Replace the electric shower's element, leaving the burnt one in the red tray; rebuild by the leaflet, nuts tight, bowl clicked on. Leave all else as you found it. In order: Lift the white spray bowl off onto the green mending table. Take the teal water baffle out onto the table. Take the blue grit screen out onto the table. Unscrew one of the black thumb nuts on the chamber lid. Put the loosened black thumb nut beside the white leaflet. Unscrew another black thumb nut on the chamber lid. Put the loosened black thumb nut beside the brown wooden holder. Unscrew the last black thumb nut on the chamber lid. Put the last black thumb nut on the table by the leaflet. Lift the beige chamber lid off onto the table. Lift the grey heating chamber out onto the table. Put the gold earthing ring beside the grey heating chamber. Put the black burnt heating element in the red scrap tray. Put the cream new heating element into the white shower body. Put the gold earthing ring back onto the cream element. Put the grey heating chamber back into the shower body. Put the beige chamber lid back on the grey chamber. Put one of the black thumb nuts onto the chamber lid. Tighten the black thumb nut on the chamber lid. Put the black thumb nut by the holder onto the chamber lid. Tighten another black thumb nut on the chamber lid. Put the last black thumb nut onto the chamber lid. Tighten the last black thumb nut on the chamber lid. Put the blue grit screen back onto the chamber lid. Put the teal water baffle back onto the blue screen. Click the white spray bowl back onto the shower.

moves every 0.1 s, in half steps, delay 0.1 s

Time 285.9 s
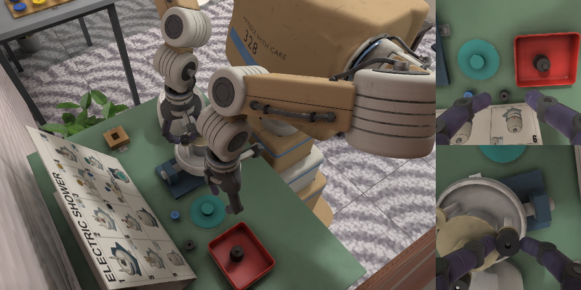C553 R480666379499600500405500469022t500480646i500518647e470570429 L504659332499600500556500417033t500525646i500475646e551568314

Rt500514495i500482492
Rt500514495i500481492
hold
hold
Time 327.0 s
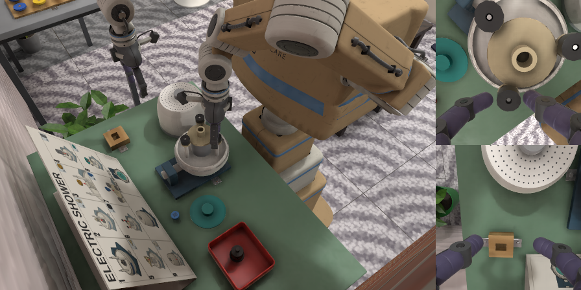C553 R446659417500600500556500417050t500466646i500533647e445569469 L500666380500600500498500600030t500523646i500477646e531561347

L502498500500386500500
L504498500500386500500e494514487
L504498499498388500500
L504498500498386500500
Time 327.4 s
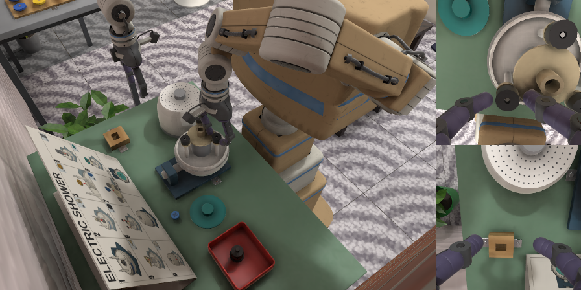C553 R446659417500600500556500417050t500466646i500533647e445569469 L500665380501600500417500555029t500522646i500477646e529565344

L502498500500388502500t500501500
L502498500500386502500
L504498500500384500500e495514491
L502498500500384500500
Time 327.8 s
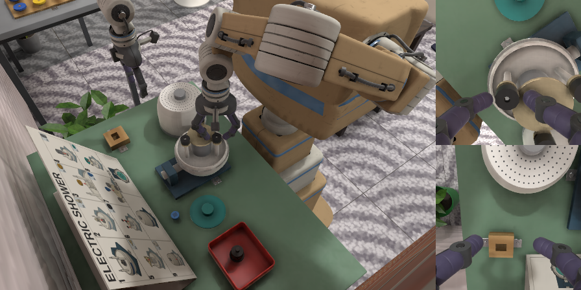C553 R446659417500600500556500417050t500466646i500533647e445569468 L500665380500600500401500486030t500523646i500477646e528568341

L502496500498386500500
L504498499500386500500
L504498500500388500500
L504498500500386500500e495514493
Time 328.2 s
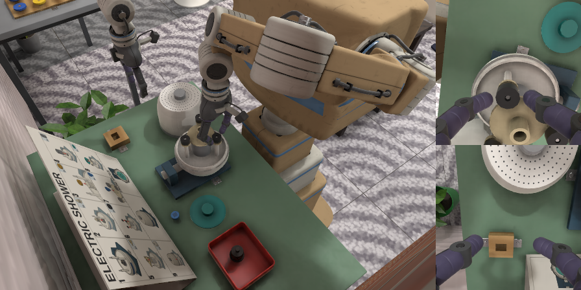C553 R446659417500600500556500417050t500466646i500533647e445569469 L500665380500600500446500416030t500523646i500477646e527572339

L502498500500386500500
L502500500500386500500
L502504500500388500500
L504504500500410500500
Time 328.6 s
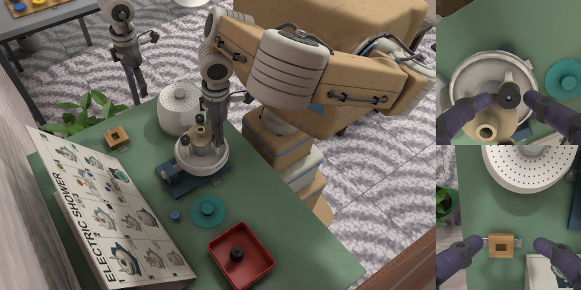C553 R446659417500600500556500417050t500466646i500533647e445569469 L500666380500600500538500408030t500523646i500477646e525577337

L504500500500458500500
hold
hold
Lt500495500i500505500
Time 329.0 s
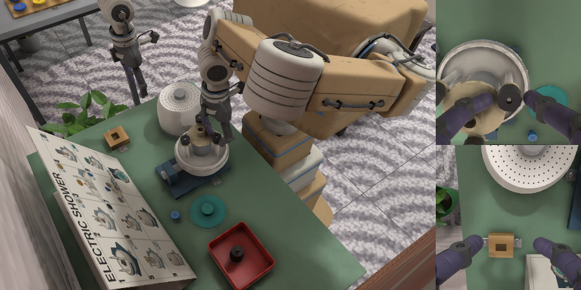C553 R446659417500600500556500417050t500466646i500533647e445569469 L500666380500600500564500423030t500523646i500477646e525578337

Li500509500
Lt500495500i500504500
Lt500500499i500504500
Lt500496499i500504499
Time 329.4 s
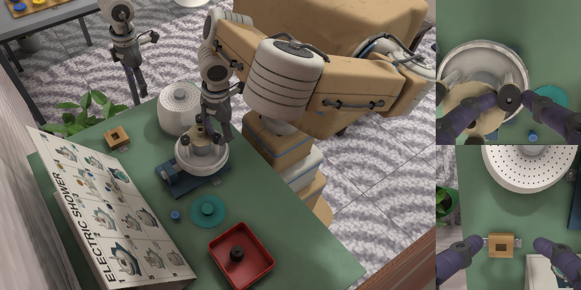C553 R446659417500600500556500417050t500466646i500533647e445569469 L500666380500600500563500422021t500520646i500482647e525578337

Lt500491497i500511496
Lt500486495i500517493
Lt500486495i500518493
Li500518493
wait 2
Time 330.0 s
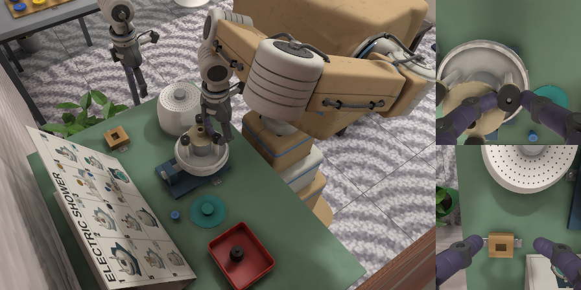C553 R446659417500600500556500417050t500466646i500533647e445569469 L500666380500600500563500422018t500518646i500484646e525578337

hold
L502498500500508500500
L502498500500546500500e503488504
L502498500500588500500
L502498498500610500500
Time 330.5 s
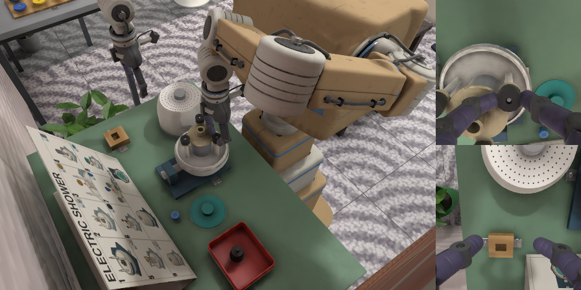C553 R446659417500600500556500417050t500466646i500533647e445569469 L500666380500600500544500410018t500518646i500484646e525577337

L502498498500616500500
L502498498500614500500e507482507
L502498500502612500500
L502498500502612500500
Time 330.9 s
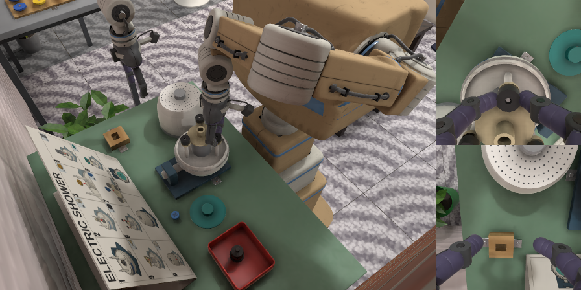C553 R446659417500600500556500417050t500466646i500533647e445569469 L500666380500600500452500413018t500518646i500483646e527572339

L502498498500612500500
L502498498500616502500e507480511
L502498500500614500500
L502498500500614500500
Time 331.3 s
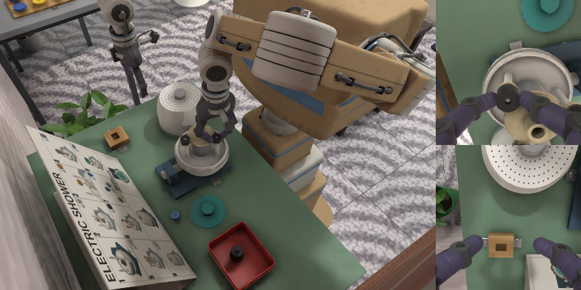C553 R446659417500600500556500417050t500466646i500533647e445569468 L500666380501600500402500479018t500517646i500483646e528569342

L502498498502614500500i500519492
L502498498502616500500
L502498498500614502500e508482513
L502498500500612502500
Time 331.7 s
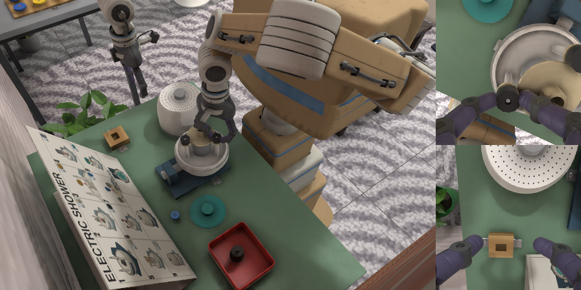C553 R446659417500600500556500417050t500466646i500533647e445569468 L500666380501600500413501550018t500517646i500483646e529567343

L502498498500616500500
L502498498502616500500
L502498500502614500500e506484515
L502498500500616500500
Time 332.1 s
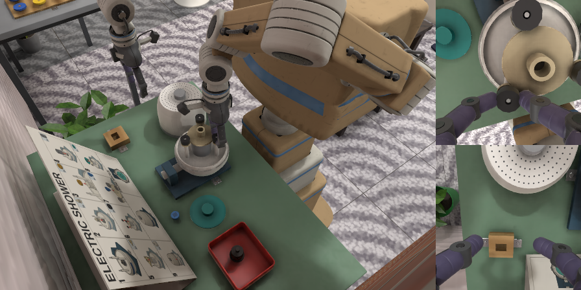C553 R446659417500600500556500417050t500466646i500533647e445569468 L500667380500600500480500598018t500518646i500483646e530563346

L502498500500614500500
L502498500502614500500
L500498500502612500500
L502498500500614500500e507488521
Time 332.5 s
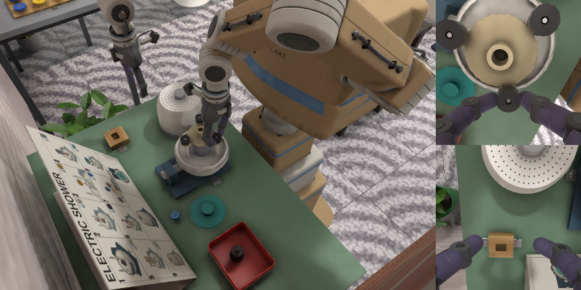C553 R446659417500600500556500417050t500466646i500533647e445569468 L500667380500600500569500573018t500518646i500483646e532559350

L502498500500606500500
L502498500500568500500
L502498500502526500500
hold
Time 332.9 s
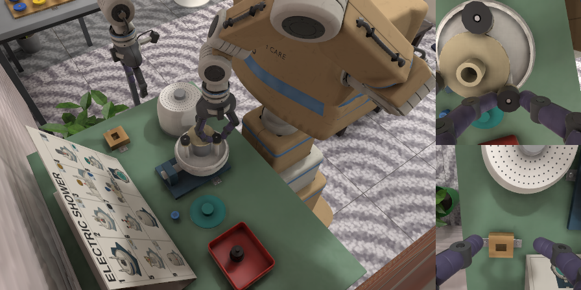C553 R446659417500600500556500417050t500466646i500533647e445569469 L500667380500600500595500530018t500518646i500483646e533558353

hold
L502498500t500491497i500514495
Lt500497499i500505499
Lt500501500i500499500
Lt500503500i500497500
Lt500504500i500496500
hold
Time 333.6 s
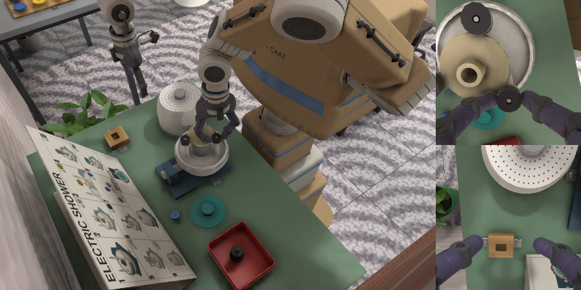C553 R446659417500600500556500417050t500466646i500533647e445569469 L500667380500600500595500530022t500520646i500482646e533558353

hold
Li500498500
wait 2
L502498498500492500500
L502494498500454500500
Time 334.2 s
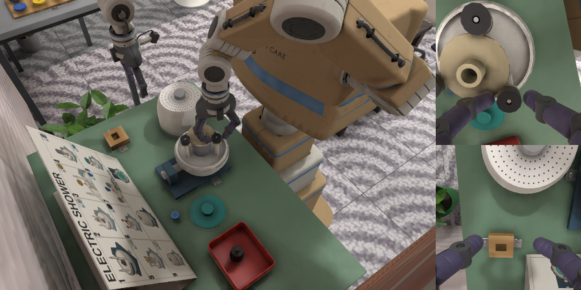C553 R446659417500600500556500417050t500466646i500533647e445569469 L500667380500600500595500530028t500523646i500478646e533558353

L504490500500410500500
L504492500498390500500e496508487
L502496500498384500500e493510489
L502498500500386502500i500499500
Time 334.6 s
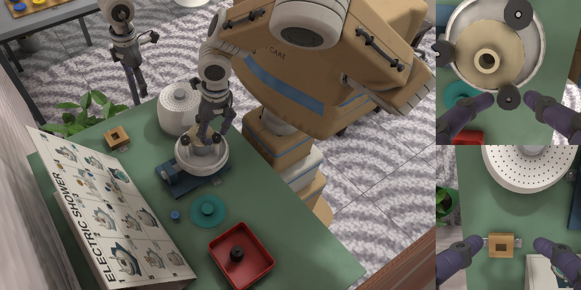C553 R446659417500600500556500417050t500466646i500533647e445569469 L500666380501600500566500575029t500523646i500478646e533559350

L502498500500388502500
L504498500500386500500
L502498500498386500500
L504498500498384500500e493512489
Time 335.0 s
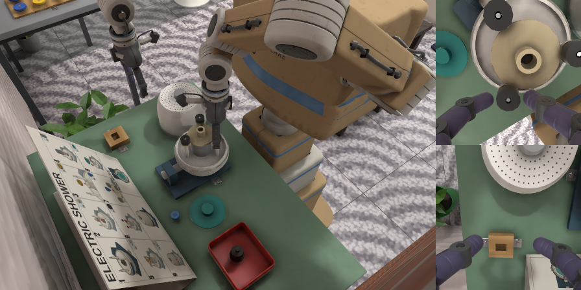C553 R446659417500600500556500417050t500466646i500533647e445569469 L500666380500600500476500597029t500523646i500477646e530563346

L504498500500388500500
L504496500500386500500
L502496498498388500500
L502498498498386500500
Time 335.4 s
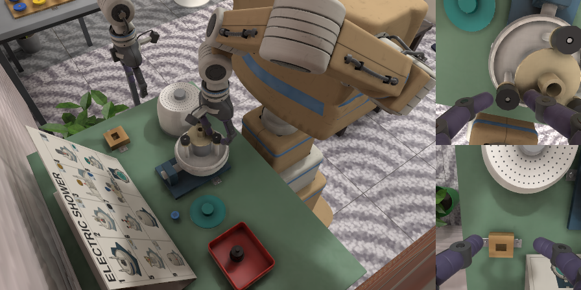C553 R446659417500600500556500417050t500466646i500533647e445569469 L500665381501600500417500556029t500523646i500477646e530565344

L502500500500388500500e493514491
L502498500500386502500
L504498500498384500500
L504498500498386500500
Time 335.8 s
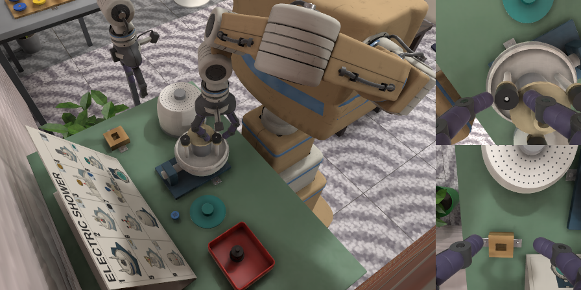C553 R446659417500600500556500417050t500466646i500533647e445569469 L500665380500600500403500474029t500523646i500477646e528568341

L502498500500386500500
L502496500500386500500e495516489
L504498499500386500500
L504498500500388500500
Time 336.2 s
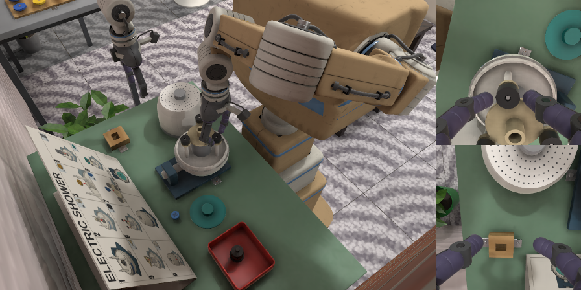C553 R446659417500600500556500417050t500466646i500533647e445569469 L500665380500600500456500410029t500523646i500477646e527572339

L504498500500388500500e495514495
L502502500498384500500
L502504500498392500500
L502502500500434500500
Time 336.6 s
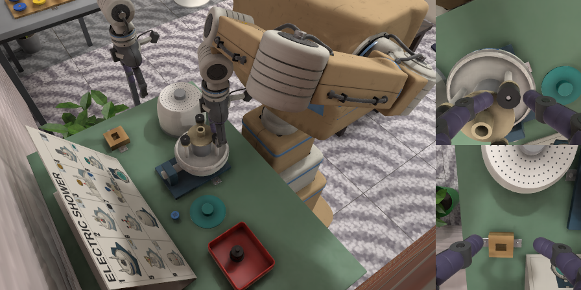C553 R446659417500600500556500417050t500466646i500533647e445569469 L500666380500600500538500408029t500523646i500477646e526576338

hold
L504498499
hold
Lt500495500i500504500
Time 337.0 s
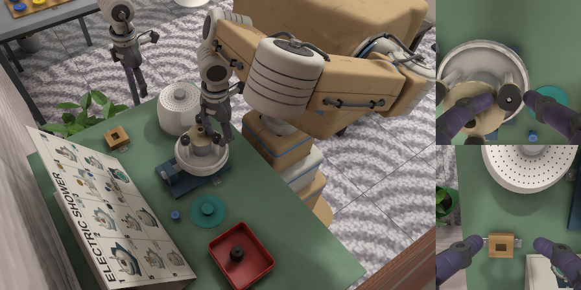C553 R446659417500600500556500417050t500466646i500533647e445569469 L500666380501600500563500423029t500523646i500477646e525578337

hold
Lt500495500i500504500
Lt500500499i500504500
Li500504500
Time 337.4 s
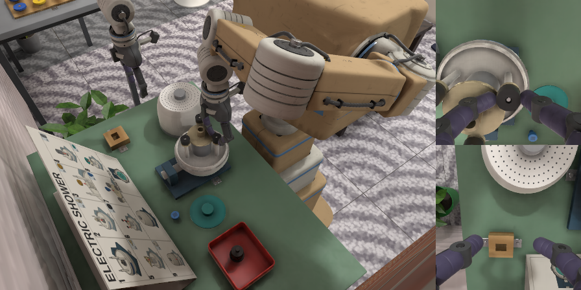C553 R446659417500600500556500417050t500466646i500533647e445569469 L500666380501600500563500422022t500520646i500481647e525577337

Lt500494498i500505498
Lt500483495i500519492
Lt500475489i500531483
Lt500473487i500535480
Li500536480
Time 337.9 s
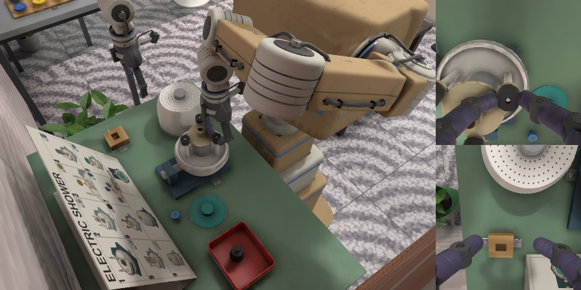C553 R446659417500600500556500417050t500466646i500533647e445569469 L500666380501600500563500422017t500517645i500483646e525577337

hold
hold
L502498500500506502500
L502498500500546502500
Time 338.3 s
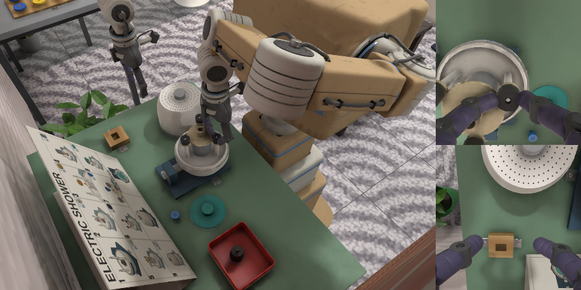C553 R446659417500600500556500417050t500466646i500533647e445569469 L500666380501600500563500422017t500517645i500483646e525578337

L502498500500590500500
L502498500500610500500e505484509
L502498500500614500500
L502498500500614500500
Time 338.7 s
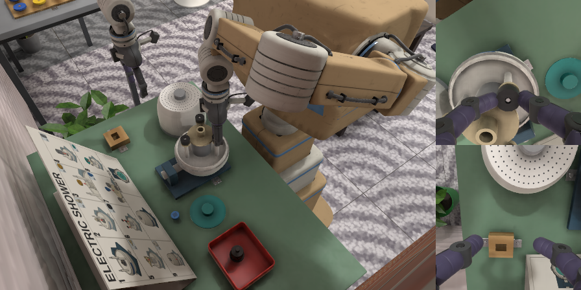C553 R446659417500600500556500417050t500466646i500533647e445569469 L500666380500600500503500400017t500516645i500483646e526575338

L502498500502614500500e507482507
L502498500502612500500
L504498500500616500500
L502498500500614500500
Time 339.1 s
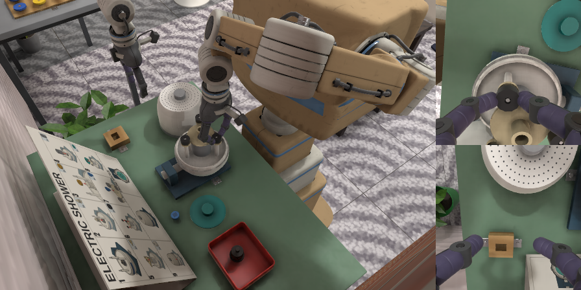C553 R446659417500600500556500417050t500466646i500533647e445569469 L500666380500600500427500432017t500516645i500483646e527571340

L502498498500614500500
L502498498500614500500e507482511
L502498498500616500500
L502498498500614500500
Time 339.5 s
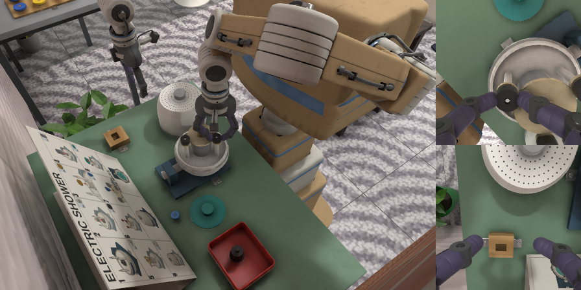C553 R446659417500600500556500417050t500466646i500533647e445569468 L500667380501600500401501510016t500516645i500483646e528568342

L502498498502614500500
L502498498502614500500e509482511
L502498498502616500500
L502498498500612502500
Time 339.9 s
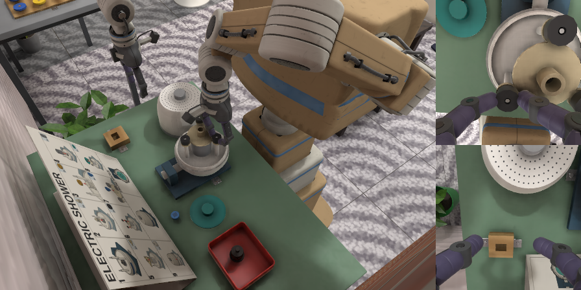C553 R446659417500600500556500417050t500466646i500533647e445569468 L500667381501600500450500587016t500516645i500483646e530564346

L502498498500616502500
L500498498500614500500
L500498498500612500500e506486517
L500498498502612500500
